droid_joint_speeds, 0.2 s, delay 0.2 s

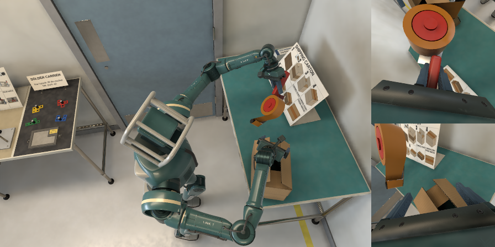R joints 90 16 -84 92 -105 49 22, 526 124 305, 38 66 -65, 86 -51 -2, 110. L joints 85 61 -54 70 -78 93 -130, 553 389 367, 33 -47 -82, -50 64 -58, 22. Torso joints 448. Base. Camera 276 -472 1468, -14 51 -85, 99 8 -11

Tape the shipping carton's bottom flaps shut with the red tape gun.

[0.00, -0.02, 0.00, -0.02, 0.00, 0.00, -0.01, 0.00, 0.02, -0.05, 0.00, -0.09, 0.03, 0.09, 0.08, 1.00, 0.000, 0.000, 0.000, 0.00]
